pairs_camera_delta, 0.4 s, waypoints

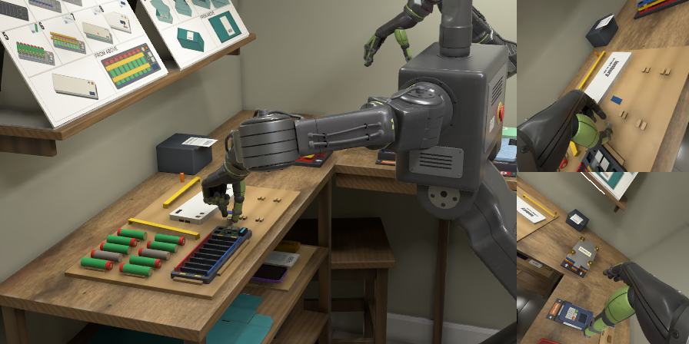R 344 -286 2050, 3 94 35, -90 -12 41, 96, tips 15 -12 123, 21 106 124, 4 106 125, -13 107 122, -28 104 102. L -64 93 1729, 3 94 35, 62 26 -74, 11, tips 15 -29 124, 15 -65 125, 7 -44 74, -10 -40 66, -21 -39 60. Base. Camera 721, -3 -94 -35

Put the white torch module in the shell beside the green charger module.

R: position x=+0 y=+0 z=-1 | L: position x=+0 y=+5 z=+1 grip=-10 thumb thumb_x=-1 thumb_y=-7 thumb_z=+0 index index_x=+0 index_y=+7 index_z=+0 middle middle_x=+0 middle_y=+1 middle_z=-1 ring ring_x=-1 ring_y=+0 ring_z=+0 little little_x=+0 little_y=+0 little_z=-1 | base forward=+0 left=+0 turn_left=+0.0
